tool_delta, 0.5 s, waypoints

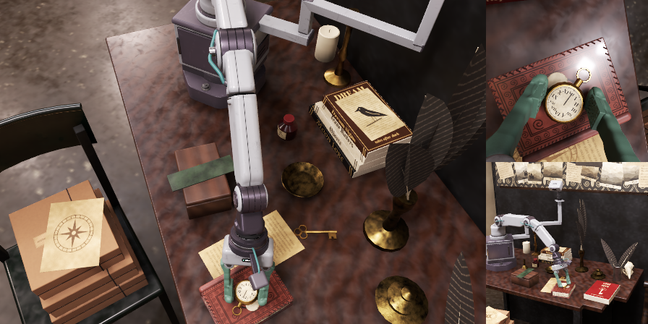R 7 780 262, -3 91 -42, -100 0 8, 45. Camera 836, 0 81 59, 100 0 0

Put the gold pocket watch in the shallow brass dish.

R460473427508500495491
